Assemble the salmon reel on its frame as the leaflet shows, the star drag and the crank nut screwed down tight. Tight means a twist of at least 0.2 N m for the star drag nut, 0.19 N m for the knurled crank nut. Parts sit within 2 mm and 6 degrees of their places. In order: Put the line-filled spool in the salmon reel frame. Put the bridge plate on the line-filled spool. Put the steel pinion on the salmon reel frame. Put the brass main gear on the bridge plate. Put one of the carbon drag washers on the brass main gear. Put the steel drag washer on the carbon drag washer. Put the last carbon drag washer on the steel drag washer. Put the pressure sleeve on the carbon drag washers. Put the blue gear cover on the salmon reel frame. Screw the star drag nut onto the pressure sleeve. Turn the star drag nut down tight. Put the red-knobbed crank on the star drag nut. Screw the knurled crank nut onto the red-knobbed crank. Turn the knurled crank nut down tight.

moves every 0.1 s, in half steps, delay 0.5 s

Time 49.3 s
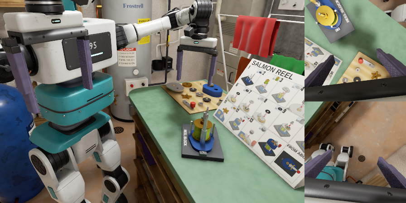C527 R454550349501600501448501414128e381482328 L544574439500600500412500547118e530521512

L488534598502472501500
L488532598500472500500
L490532599500472500500
L490534599502472501500e419540540
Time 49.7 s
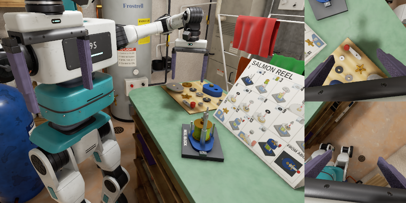C527 R454550349501600500448501414128e381482328 L542580462500600500403500526118e519530532

L490534599502470501500
L490534599502470501500
L487534600502472501500e417508523
L489534594502474501500e422486520
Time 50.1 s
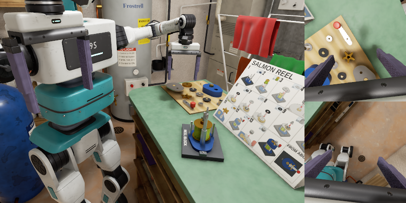C527 R454550349501600500448501414128e381482328 L539589487500600499400500502118e502539547

L492536583502476499500
L493536564502482501500
L496532536500490500500
L499526512
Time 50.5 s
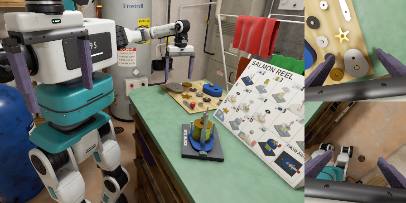C527 R454550349501600500448501414128e381481328 L537595506500600499402500482118e483547555

L500514500
L501504498
hold
hold
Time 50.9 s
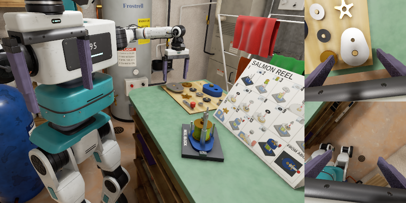C527 R454550349501600500448501414128e381482328 L535603524499600499406499465118e469545558

L500508500500500500483
L500516500
L500526500
L498532499500502500500e501506498
